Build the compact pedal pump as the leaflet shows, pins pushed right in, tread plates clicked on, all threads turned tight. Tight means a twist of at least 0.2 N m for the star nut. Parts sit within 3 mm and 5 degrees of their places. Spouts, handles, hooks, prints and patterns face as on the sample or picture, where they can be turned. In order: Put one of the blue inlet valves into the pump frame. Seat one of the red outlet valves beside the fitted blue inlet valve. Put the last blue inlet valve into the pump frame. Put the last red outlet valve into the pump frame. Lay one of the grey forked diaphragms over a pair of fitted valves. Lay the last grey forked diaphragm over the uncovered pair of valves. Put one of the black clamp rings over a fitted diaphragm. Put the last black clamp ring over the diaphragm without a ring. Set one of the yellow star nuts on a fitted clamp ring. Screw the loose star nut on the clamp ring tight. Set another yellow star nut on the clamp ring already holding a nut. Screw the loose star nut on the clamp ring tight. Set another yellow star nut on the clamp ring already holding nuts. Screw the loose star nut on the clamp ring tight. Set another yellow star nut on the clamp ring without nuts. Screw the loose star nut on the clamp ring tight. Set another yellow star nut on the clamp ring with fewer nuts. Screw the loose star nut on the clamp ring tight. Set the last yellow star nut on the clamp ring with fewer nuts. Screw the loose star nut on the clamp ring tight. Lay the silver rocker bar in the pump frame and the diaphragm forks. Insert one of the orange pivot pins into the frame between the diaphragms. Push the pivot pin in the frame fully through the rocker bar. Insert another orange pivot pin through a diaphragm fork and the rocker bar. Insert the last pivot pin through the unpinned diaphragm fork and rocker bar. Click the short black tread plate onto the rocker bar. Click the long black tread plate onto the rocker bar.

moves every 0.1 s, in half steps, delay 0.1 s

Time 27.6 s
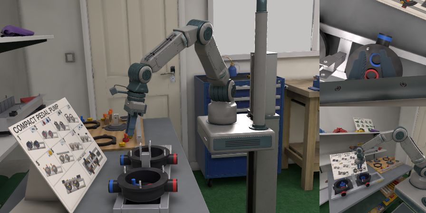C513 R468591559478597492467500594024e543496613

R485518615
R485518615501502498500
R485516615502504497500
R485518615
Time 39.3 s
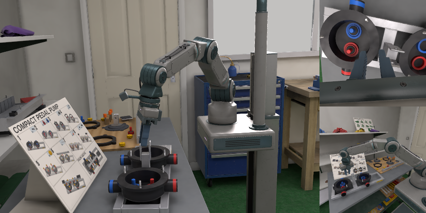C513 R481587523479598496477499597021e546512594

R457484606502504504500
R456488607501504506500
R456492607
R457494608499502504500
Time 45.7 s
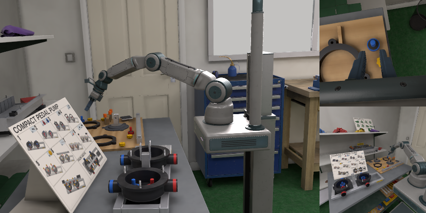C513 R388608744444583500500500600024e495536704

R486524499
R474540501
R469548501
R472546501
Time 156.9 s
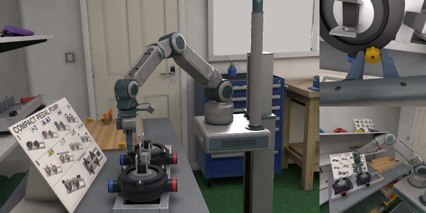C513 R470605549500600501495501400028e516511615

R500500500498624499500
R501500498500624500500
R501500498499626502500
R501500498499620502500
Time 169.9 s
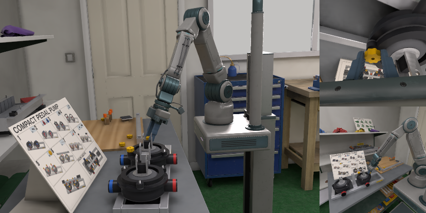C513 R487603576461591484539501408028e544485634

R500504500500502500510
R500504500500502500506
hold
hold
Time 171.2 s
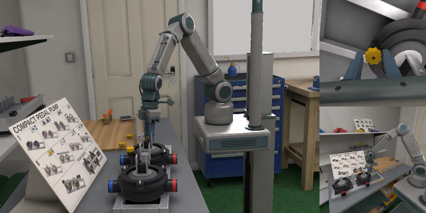C513 R487604576498600499539500408034e525492637

R502500501502500494466
hold
R500500503502500501500
hold
hold
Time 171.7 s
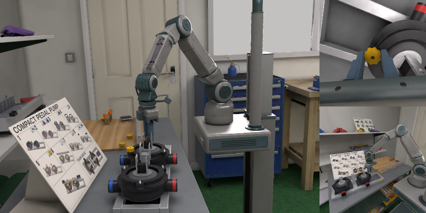C513 R487604576501600500539500408028e524493637

hold
R500500503502548501500
R500500503500598500500e527492475
R500500503500622500500
R500502503500624500500
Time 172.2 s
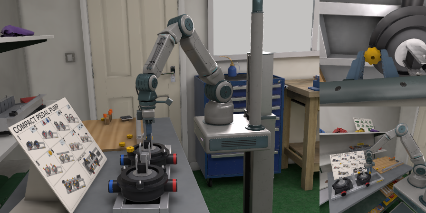C513 R487604576500600500486500401028e528492634

R502502501500624500500
R502502501500622500500
R502502501500622500500
R502502501498622499500
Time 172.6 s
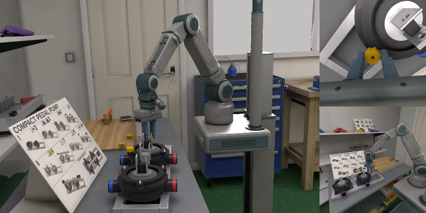C513 R487604577500600500415500447028e533491629

R500502500498624499500
R500502500500624500500
R500502500500622500500
R500502500498622499500e525500474
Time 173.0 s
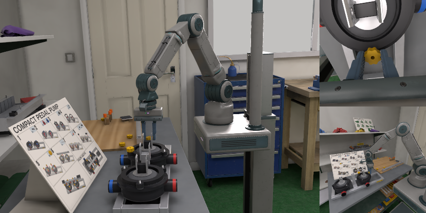C513 R488604577500600500405500531028e537491625

R500502500498622499500
R500502500498624499500
R500502500498624499500
R500502500500622500500
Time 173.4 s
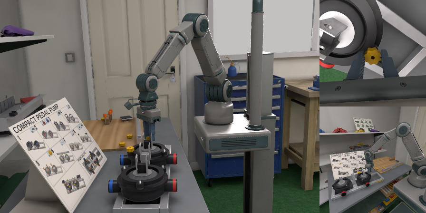C513 R488604577500600500463500593028e542491620

R499502502500622500500
R499502502500622500500
R499502502499624502500
R499502502499624502500e527510471
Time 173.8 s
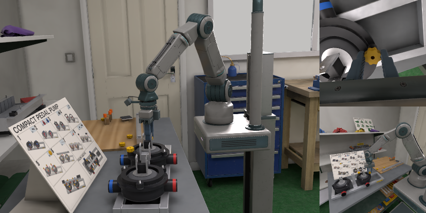C513 R488604576500600501547499588028e546492615

R500504503500624500500
R500504503499622502500
R500504503499622502500
R500504503500622500500
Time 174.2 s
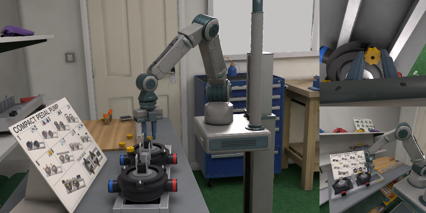C513 R487604576500600500598500521028e552494609

R502504504500624500500
R502504504500624500500e532520461
R502504504500622500500
R503504502502614501500
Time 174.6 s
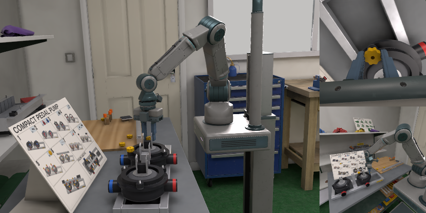C513 R487604576500600500579500438028e557498602

R503504502501574498500
R503504502501530498500
hold
hold
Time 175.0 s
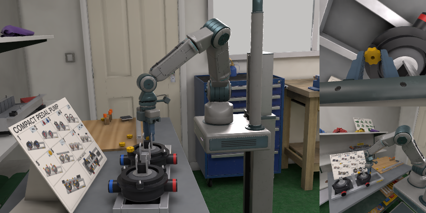C513 R487604576500600500554500416028e560500599

R503504502500500500510
R503504502500500500505
R502502501500490500500
R500500500501450498500
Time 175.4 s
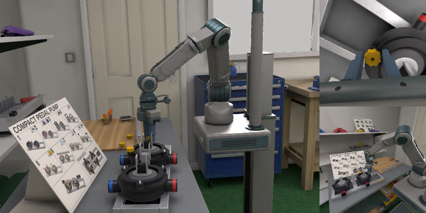C513 R488604577500600500555500417033e560500599

R499500502501408498500
R499498502500384500500
R499498502500378500500
R500498500500378500500
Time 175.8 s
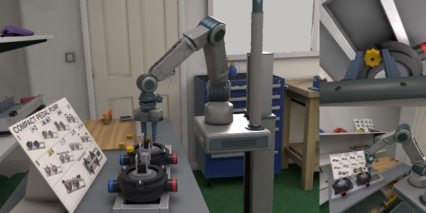C513 R487604577500600500597500475033e554496605

R500500500500378500500
R500500500500378500500
R500500500500378500500
R500500500500378500500
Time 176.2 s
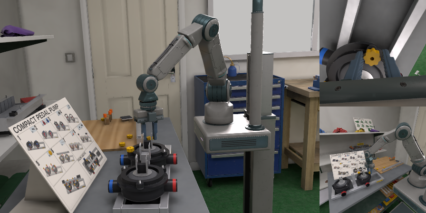C513 R487604577500600501581500558033e549493612

R500498500500378500500e479492524
R499498502500380500500
R500500500500380500500
R500500500500378500500
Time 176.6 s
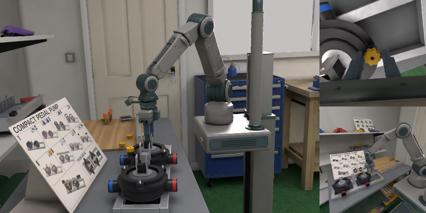C513 R487604577500600500509500600033e544492617

R500500500500378500500
R499500502501378498500
R499500502501378498500
R500500500500378500500
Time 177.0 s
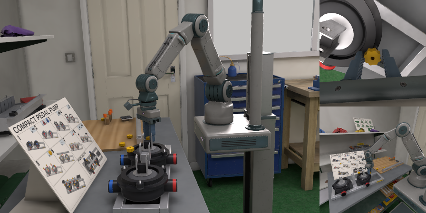C513 R487604577501600500429500571033e539491622

R502500501500380500500e484498518
R500498500500380500500
R500500500500378500500
R499500502500378500500
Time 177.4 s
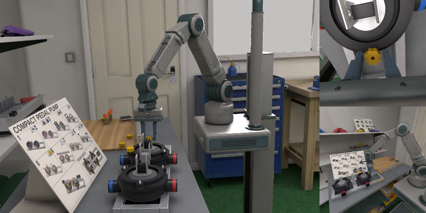C513 R487604576501600500400501493033e535491626

R499500502502378501500
R500500500500378500500
R500500500500378500500
R499500502500380500500
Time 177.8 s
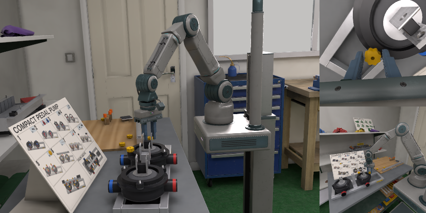C513 R487604577500600500441501419033e530491631

R500500500500386500500
R500500500500426500500
R500498500499470502467
hold
